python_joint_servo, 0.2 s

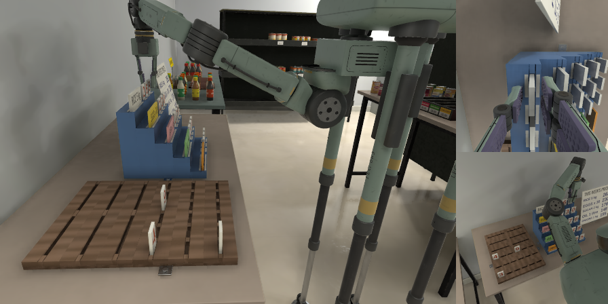R joints -5 116 88 61 68 104 32, 762 -280 226, 0 0 -100, -100 0 0, 24. Torso joints 597. Base. Camera 540 790 400, -6 -92 -38, -100 6 3
arm.servo_j([-0.096, 2.016, 1.535, 1.057, 1.192, 1.817, 0.555])
arm.gripper.move(0.024)
torso.move(0.597)
base.move(0.000, 0.000, 0.000)

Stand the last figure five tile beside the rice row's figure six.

arm.servo_j([-0.083, 2.031, 1.531, 1.026, 1.188, 1.838, 0.567])
